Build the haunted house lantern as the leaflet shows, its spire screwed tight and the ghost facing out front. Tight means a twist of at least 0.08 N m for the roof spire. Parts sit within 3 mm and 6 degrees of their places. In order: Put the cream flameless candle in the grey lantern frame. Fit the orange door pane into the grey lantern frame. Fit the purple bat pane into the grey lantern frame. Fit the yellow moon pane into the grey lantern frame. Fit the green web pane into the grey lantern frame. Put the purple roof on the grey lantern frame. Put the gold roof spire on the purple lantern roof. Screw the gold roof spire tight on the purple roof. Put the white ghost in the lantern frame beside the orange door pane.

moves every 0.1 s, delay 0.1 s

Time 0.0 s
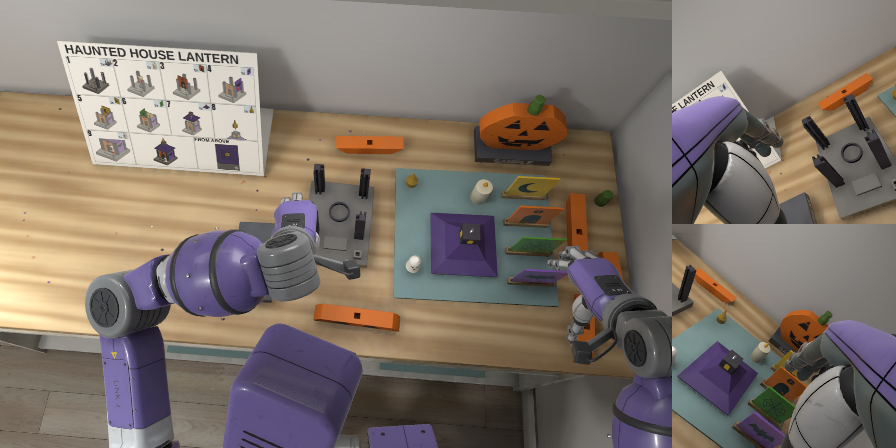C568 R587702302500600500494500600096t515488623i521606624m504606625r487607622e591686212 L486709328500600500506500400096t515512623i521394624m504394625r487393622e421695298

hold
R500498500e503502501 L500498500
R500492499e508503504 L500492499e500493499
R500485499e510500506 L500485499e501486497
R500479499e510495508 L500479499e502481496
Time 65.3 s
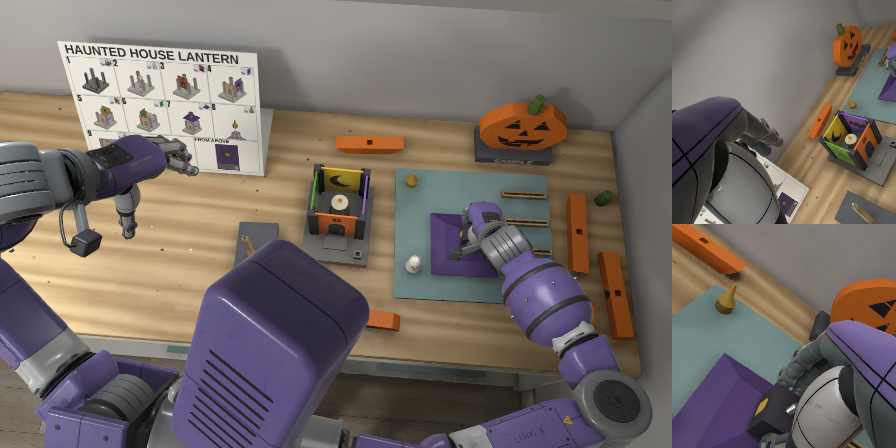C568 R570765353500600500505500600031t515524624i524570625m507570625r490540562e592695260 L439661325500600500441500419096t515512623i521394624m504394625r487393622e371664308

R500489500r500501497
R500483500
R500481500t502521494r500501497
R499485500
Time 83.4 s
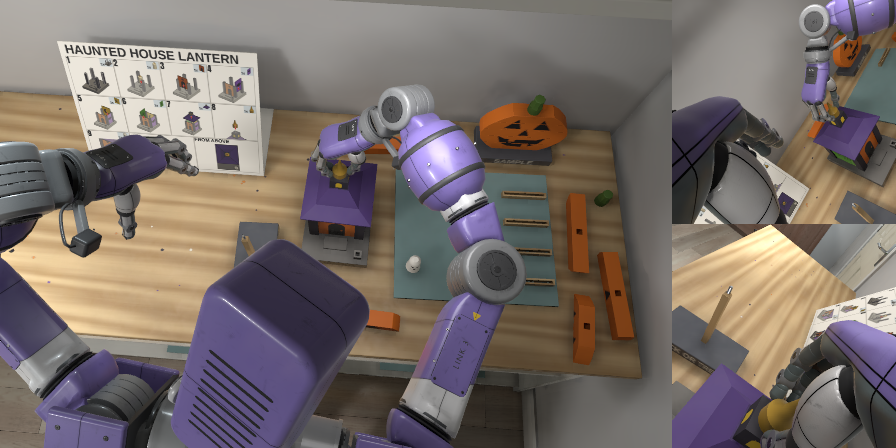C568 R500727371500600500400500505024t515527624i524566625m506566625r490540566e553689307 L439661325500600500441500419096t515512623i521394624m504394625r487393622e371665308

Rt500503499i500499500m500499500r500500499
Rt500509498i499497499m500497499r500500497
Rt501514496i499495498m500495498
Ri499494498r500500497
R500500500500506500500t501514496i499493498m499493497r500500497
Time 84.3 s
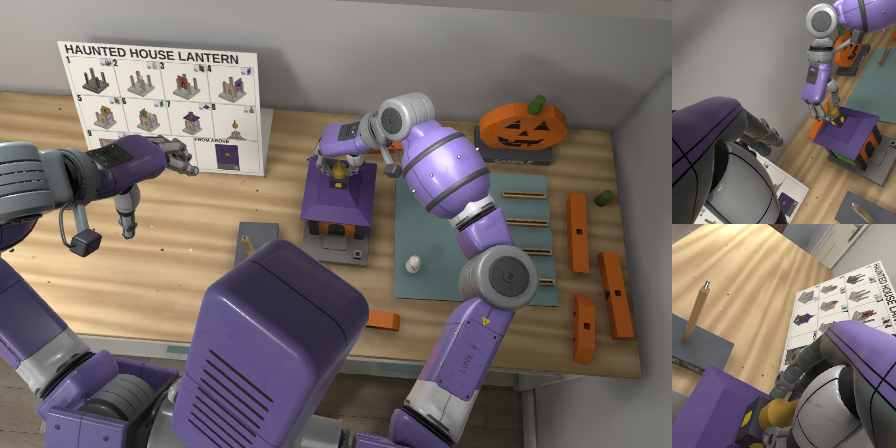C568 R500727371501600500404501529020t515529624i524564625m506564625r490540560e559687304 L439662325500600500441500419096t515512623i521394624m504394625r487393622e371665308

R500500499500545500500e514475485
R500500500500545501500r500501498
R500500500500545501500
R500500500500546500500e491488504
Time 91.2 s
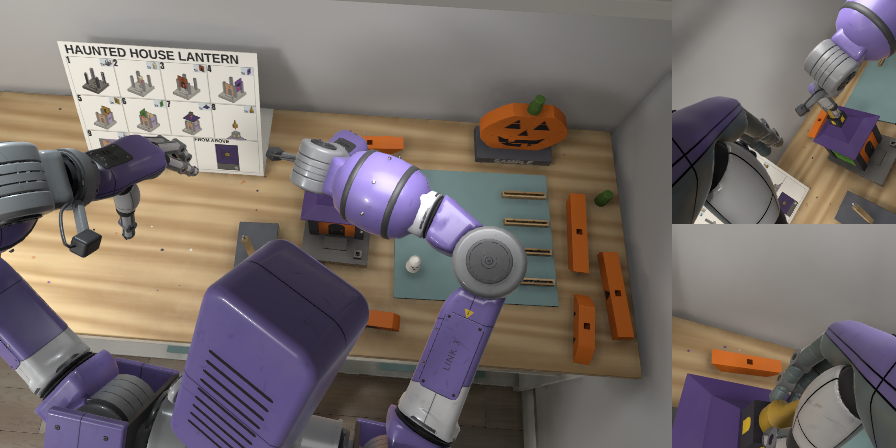C568 R500727371499600500557501582020t515529624i523564624m507564625r490543555e550670306 L439661325500600500441500419096t515512623i521394624m504394625r487393622e371664308

R499501500499556500500
R499500500500556499500e447508514
R499500499500550499500
R499500499500538500500
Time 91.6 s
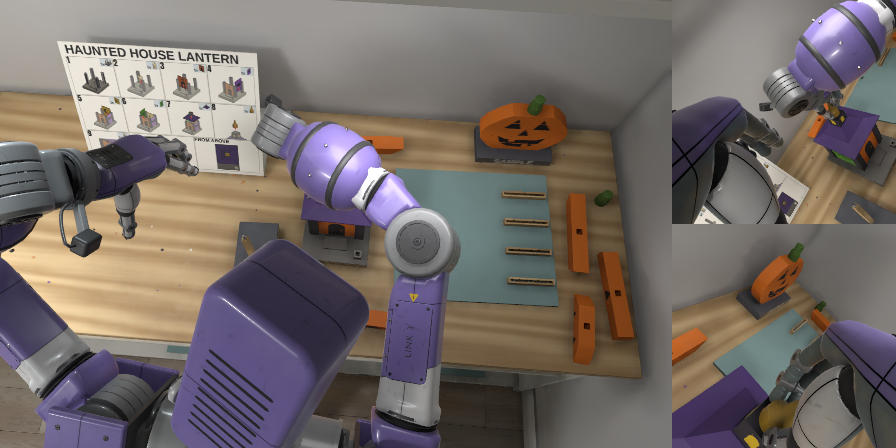C568 R499727371499600501599501514020t515529624i523564624m507564625r490543555e529671313 L439661325499600500441500419096t515512623i521394624m504394625r487393622e371665308

R500500499500524500500
R500500499500511500500
Rt501512497i500496499m499493498
Rt501509498i500497500m499494498
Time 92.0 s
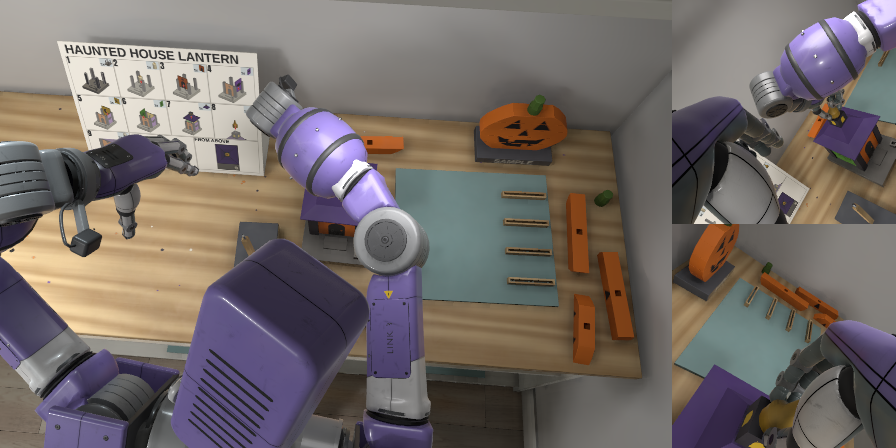C568 R499727371499600501599501483020t515529624i523564624m507564625r490543555e518676315 L439661325500600500441500419096t515512623i521394624m504394625r487393622e371665308

hold
R500500500499499500500t500505499i499498500m500497499
R500500500499498500500t499500500i500500499m501500500
R500501500500496500500t500499500i500501499m500501500
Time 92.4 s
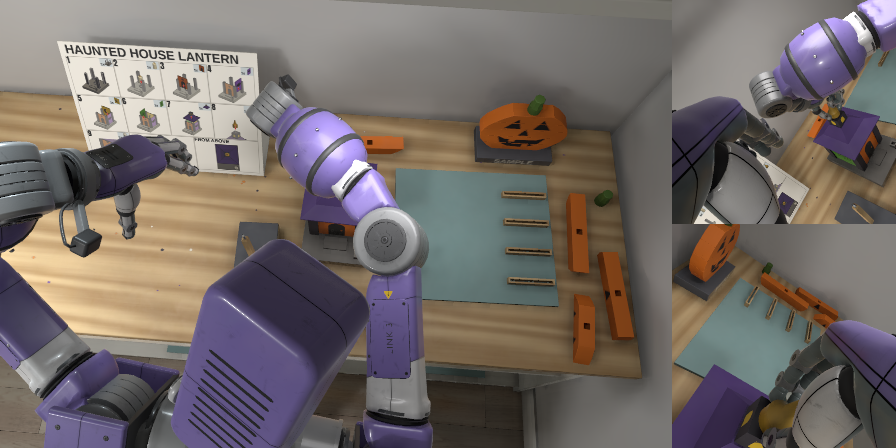C568 R499727371499600500599501484021t515528624i524564625m506565625r490543555e518676315 L439661325500600500441500419096t515512623i521394624m504394625r487393622e371665308

R500500500501492500500t500499500i500502500m500502500
R500500500501481500500t500498500i500502500m500502500e518489496
R500500500500465500500i500502500m500503500e528481493
R501500500499455500500i500501500
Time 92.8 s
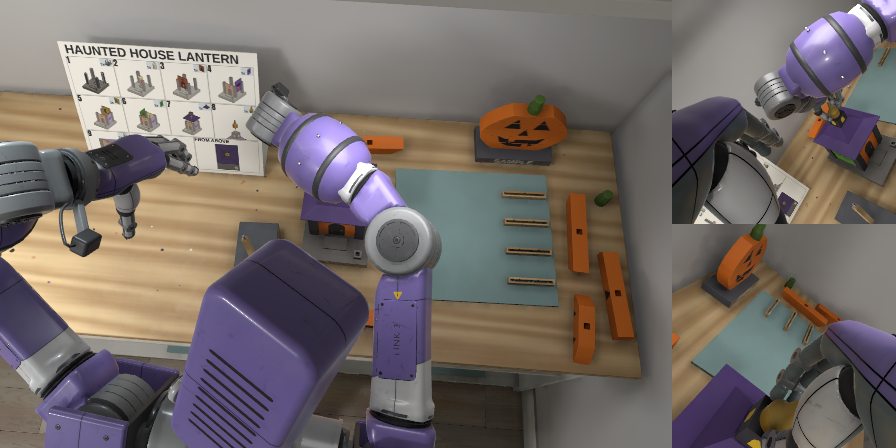C568 R499728371500600501600500507025t515526624i524566625m506567625r490543555e522674314 L439662325500600500441500419096t515512623i521394624m504394625r487393622e371665308

R501499500499452501500t500498500i500501500m500502500r500499503
R500500500500451501500i500502501r500499505
R500499500500452501500m500501500r500499505
R500500500500451500500r500499506
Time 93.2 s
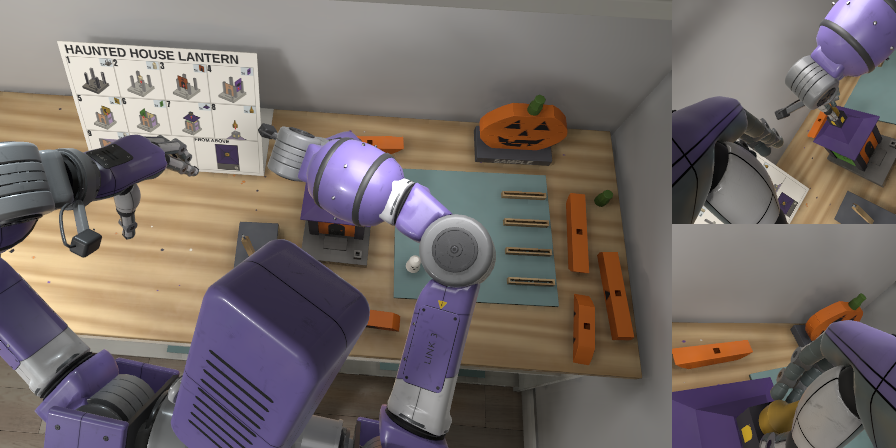C568 R499727371500600499571501571029t515524624i524568625m506569625r490542559e540668309 L439662325500600500441500419096t515512623i521394624m504394625r487393622e371665308

R500500500500451500500i500501500r500499505e542505481
R500501500500451501500r500499504
R501500500500451501500
R501500500500453501500e526513486
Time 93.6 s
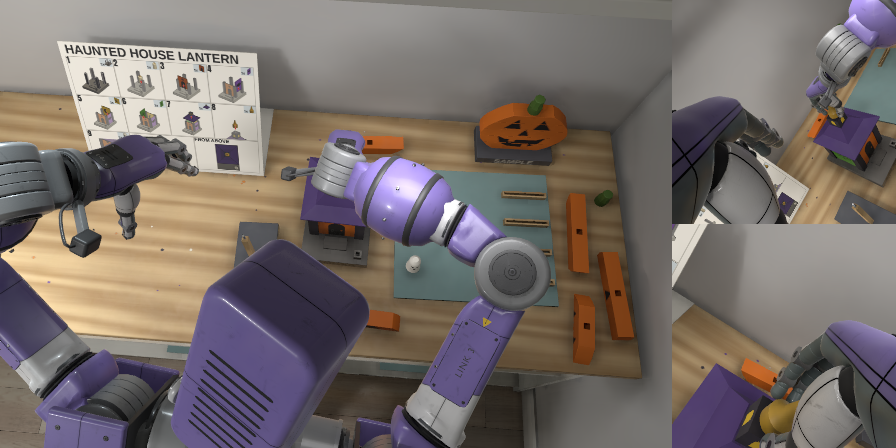C568 R499727371501600499504501600031t515524624i524570625m506570625r490540565e557671302 L439661325500600500441500419096t515512623i521394624m504394625r487393622e371665308

R501500501499455501500
R501500502499455501500
R500500502500455501500
R500501501500455501500
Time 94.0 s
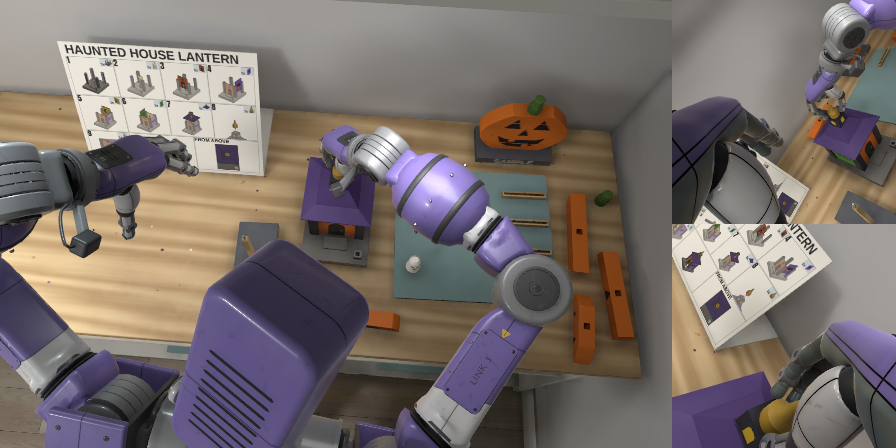C568 R499727371501600499440502580031t515524624i524570625m506570625r490540566e565677298 L439661325500600500441500419096t515512623i521394624m504394625r487393622e371665308

R500501501500454500500
R500500501500454500500e477516518
R500500500500459501500
R499500500500469501500
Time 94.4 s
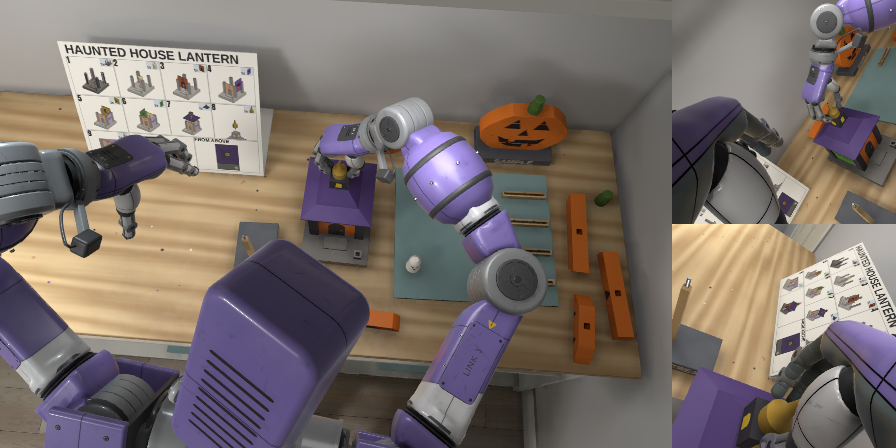C568 R499727371501600500403501526031t515524624i524570625m506570625r490540566e560687303 L439661325500600500441500419096t515512623i521394624m504394625r487393622e371665308

R500502499500484500500
R500500500500495499500
hold
hold
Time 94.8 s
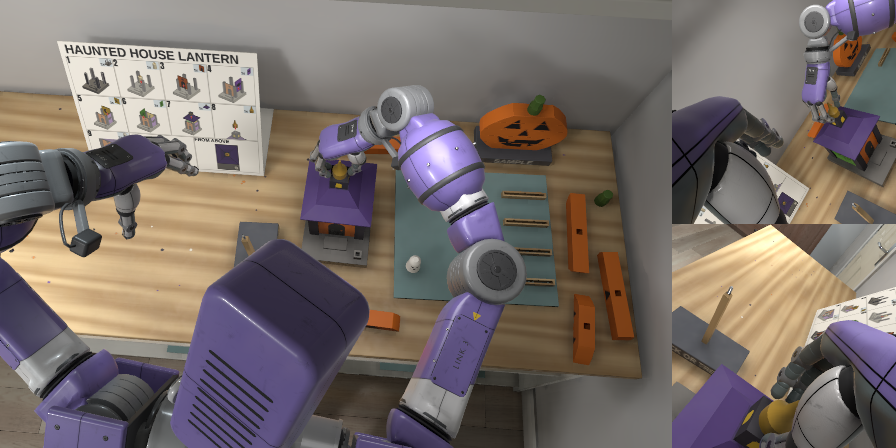C568 R499727371500600500400500505031t515524624i524570625m506570625r490540566e554689307 L439661325500600500441500419096t515512623i521394624m504394625r487393622e371664308

Rt500503500i500496500m500497500
Rt500504500i500495500m500495500
Rt500504500i500495500m500495500
Rt500501500i500499500m500499500
Rt500505499i500498499m500499499
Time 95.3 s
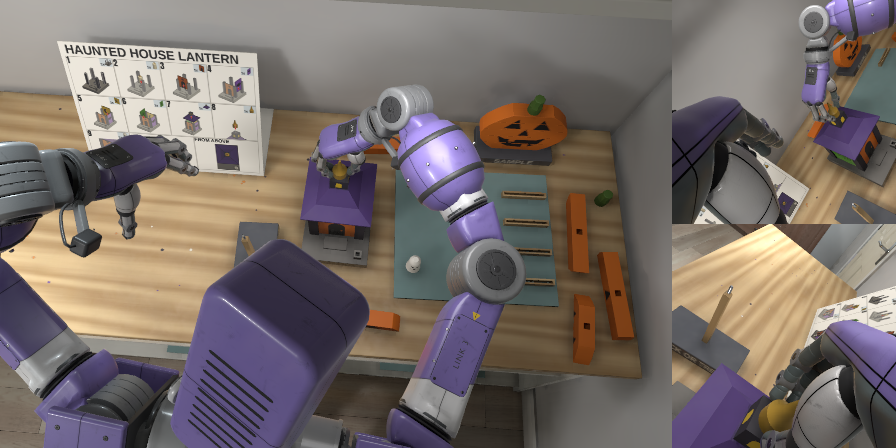C568 R499727371501600500400501506024t515526624i524565625m506565625r490540566e553689307 L439661325500600500441500419096t515512623i521394624m504394625r487393622e371664308

Rt501510497i499496498m500497498r500500497
R500500500500502500500t500507498i499498499m500498499
R500500500500511500500t500507498i499497499m500498499r500500497
R500500500500522500500t501508498m500497499r500500497e519494489
R500500501500535500500t501509498i500496499m500496499
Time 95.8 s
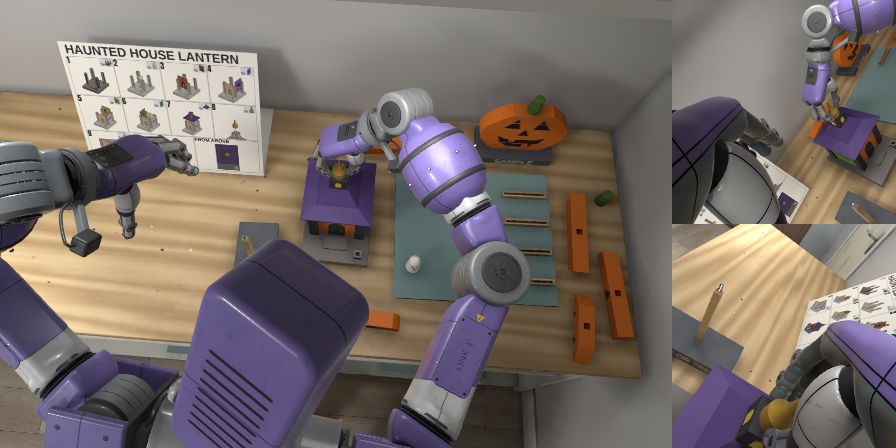C568 R499728371501600500401501517021t515528624i523564625m506565625r490540562e555688306 L439661325500600500441500419096t515512623i521394624m504394625r487393622e371664308

R500500500500544500500t502511497i500495499m500495498r500500497
R500499500501548500500t502513497i499494499r500501497
R500500500500547501500t502514496m499494497e509473489
R500500500500546501500t502515496i499492498m499492498r500501498
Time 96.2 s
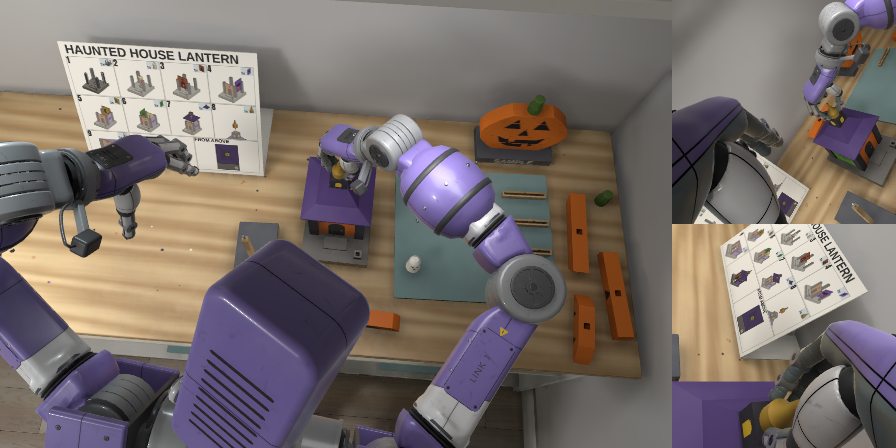C568 R499728371501600499431501572020t515529624i524564625m507565624r490541558e565682299 L439661325500600500441500419096t515512623i521394624m504394625r487393622e371665308

R500500500500546500500r500501498
R500500500500547500500e486491508
R500500501500551500500
R500500501500554500500
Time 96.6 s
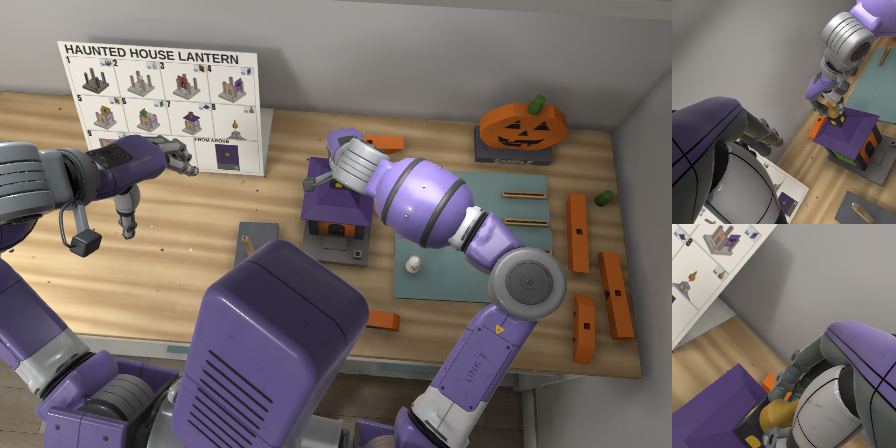C568 R499728371500600499493501600020t515529624i524563625m506564625r490542556e562673299 L439662325500600500441499419096t515512623i521394624m504394625r487393622e371665308

R500500501500555500500e460490520
R500500501500556499500
R500500500499556499500e450495519
R500500499499555500500e450498516
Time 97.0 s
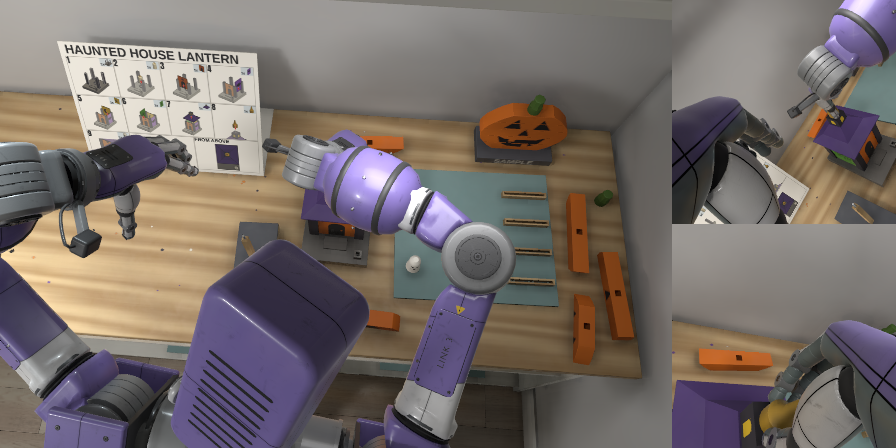C568 R499727372499600500567501574019t515529624i524563625m506564625r490542556e547670307 L439661325500600500441500419096t515512623i521394624m504394625r487393622e371665308

R500500499499556499500
R500500499499553499500
R499501499499543500500
R499500499500531500500
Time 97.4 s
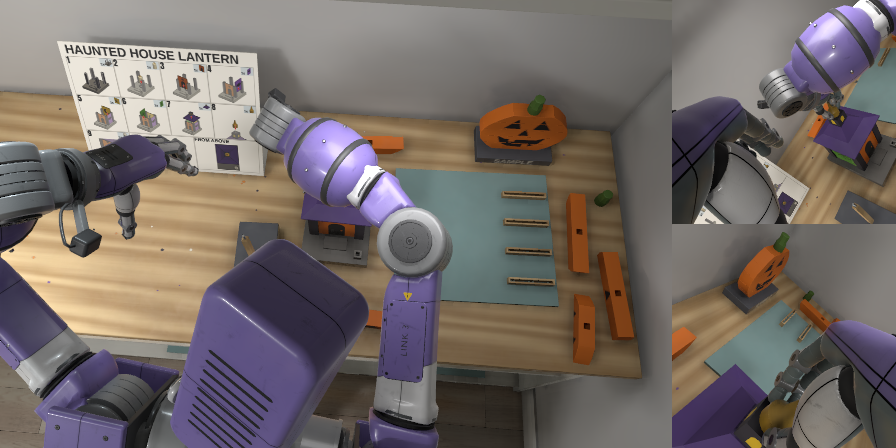C568 R500727372499600500600501505020t515529624i524563625m506564625r490542556e526673313 L439661325499600500441500419096t515512623i521394624m504394625r487393622e371665308

R500500499500516499500
hold
hold
Rr500501500
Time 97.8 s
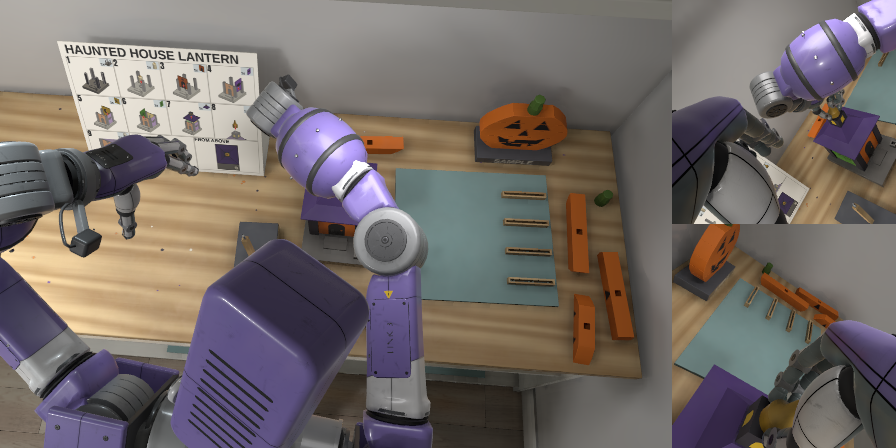C568 R500728371500600500599500484020t515529624i524563625m506564625r490542556e518677315 L439661325500600500441500419096t515512623i521394624m504394625r487393622e371665308

R500500500500499500500t501507498i499497499m500497498
R500500500500497501500t500499500i500501500m500501500r500499500
R500500500500494501500r500499500
R500500500500488500500t500499500i500501500m500501500
R500500500500473500500t500499500i500502500m500502500e520482495
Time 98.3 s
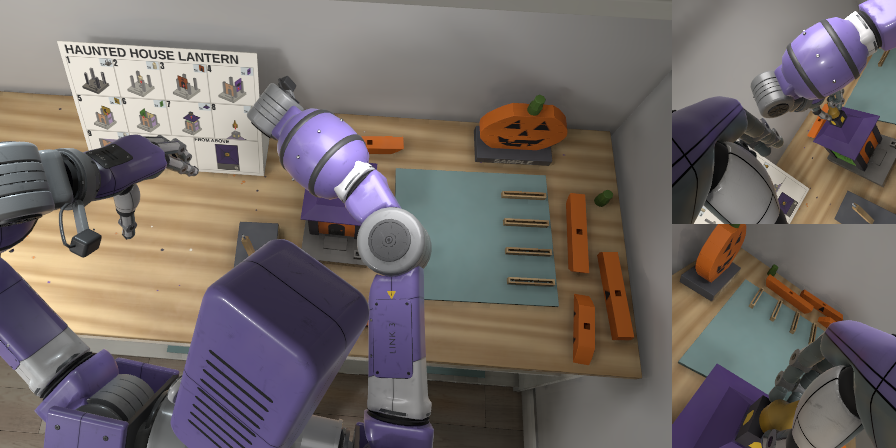C568 R500728371499600500599501489023t515527624i524564625m506565625r490542556e520676315 L439661325500600500441500419096t515512623i521394624m504394625r487393622e371665308

R500500500500459500500t500497500i500503500m500504500
R501499499500452500500
R500500499499451500500i500502500r500500502
R500499500500452500500i500502500r500499505
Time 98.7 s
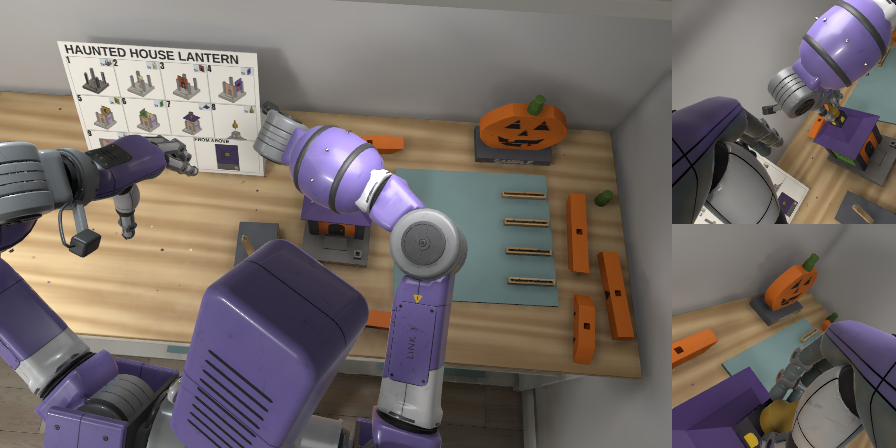C568 R500728371500600500591500541028t515525624i524567625m506569625r490542556e533669311 L439661325500600500441500419096t515512623i521394624m504394625r487393622e371665308

R500500500500452501500r500498506
R500500500500451501500r500499506e542502482
R500500500500451501500i500501500r500500505
R500500500500452501500m500501500r500500503
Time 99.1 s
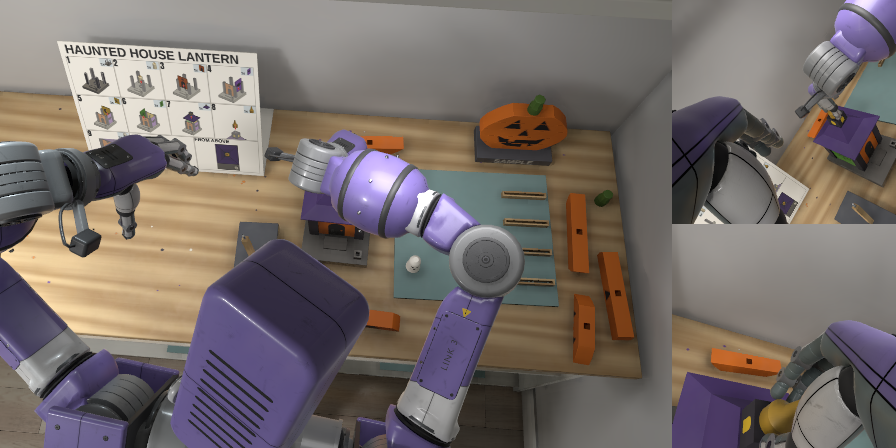C568 R499728371500600499540501592030t515524624i524569625m506569625r490540563e551669305 L439661325500600500441500419096t515512623i521394624m504394625r487393622e371665308

R501501500500452501500
R501500501500453501500r500500501e522513488
R501500501500455500500
R500499501500455501500
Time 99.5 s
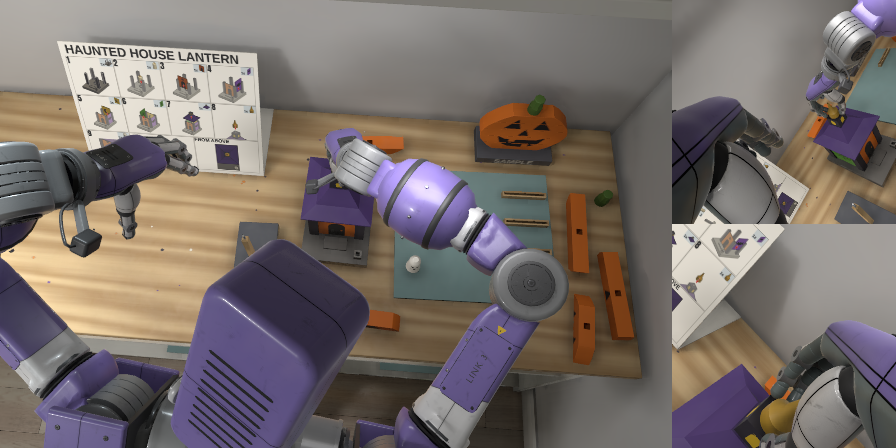C568 R499727371501600499470501596031t515524624i524570625m506570625r490540566e564674298 L439662325500600500441500419096t515512623i521394624m504394625r487393622e371665308

R500500501499456501500
R501501501499455500500
R500500501500452500500
R500500501500456501500
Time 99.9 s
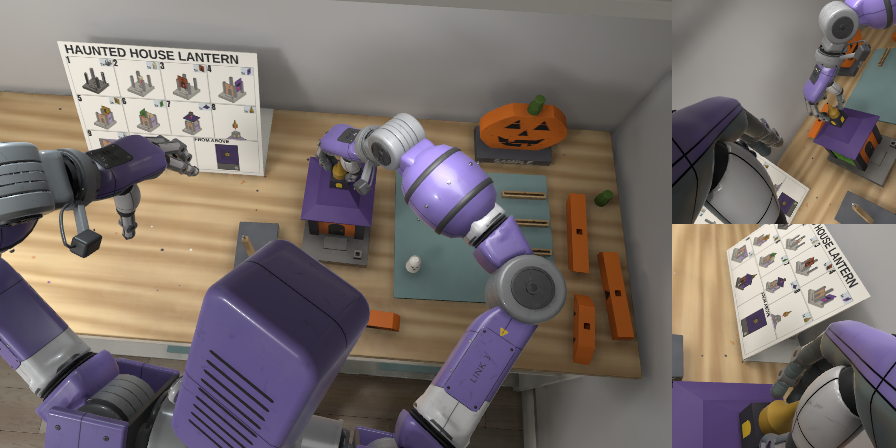C568 R500727371501600500418501557031t515524624i524570625m506570625r490540566e564684300 L439661325500600500441500419096t515512623i521394624m504394625r487393622e371665308

R499500500500465501500
R499500499500477500500e481501511
R500500500500490500500
hold
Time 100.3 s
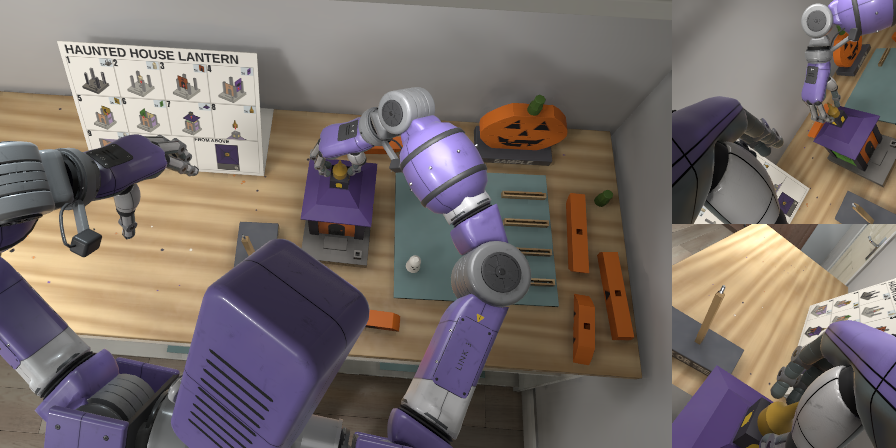C568 R499727371500600500400500508031t515524624i524570625m506570625r490540566e554689307 L439661325500600500441500419096t515512623i521394624m504394625r487393622e371665308

hold
hold
Rt500504500i500496500m500496500
hold
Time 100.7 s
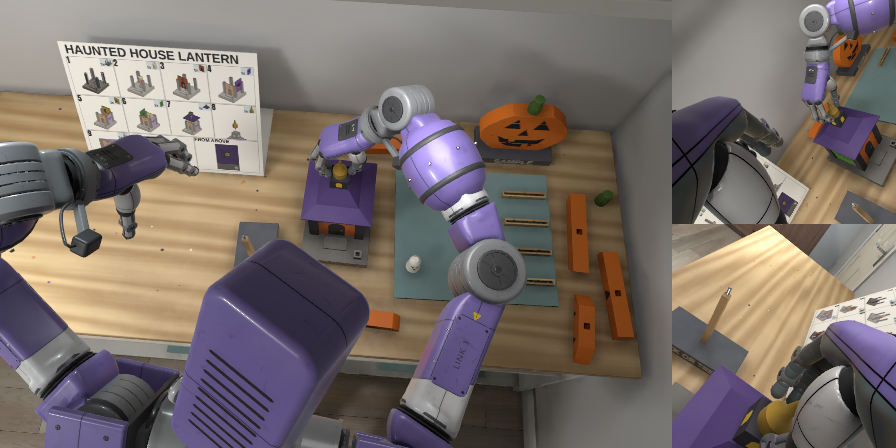C568 R499727371500600500400500506031t515524624i524570625m506570625r490540566e554688307 L439661325500600500441500419096t515512623i521394624m504394625r487393622e371665308

Rt500504500i500496500m500495500
Rt500499500i500496500m500495500
Rt500503500i499500500m500499500
Rt501509498i499498499m500498499r500500498
Rt501515496i499495498m500496497r500500497
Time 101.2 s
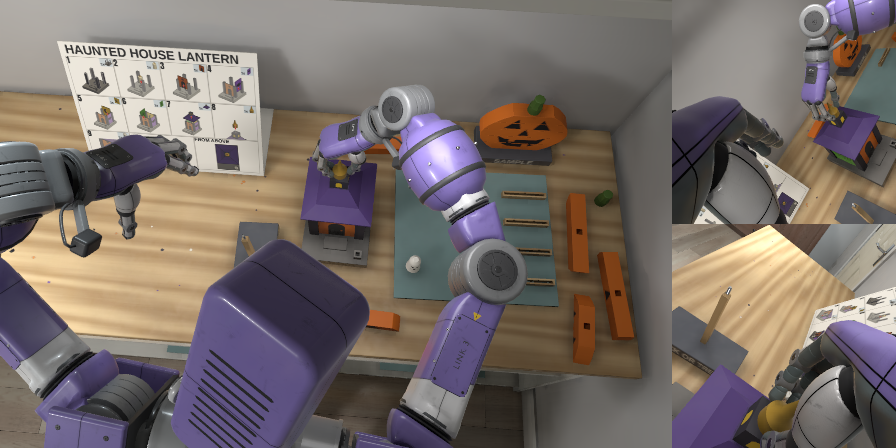C568 R499727371500600500400500506024t515526624i524565625m506564625r490540566e554688307 L439661325500600500441500419096t515512623i521394624m504394625r487393622e371665308

Rt501515496i499493498m500494497r500500497
R500500500500506500500t501515496i499492498m500492497r500500497
R500500500500516499500r500500497
R500500500500528499500t501512497i499494499m500494498r500500497
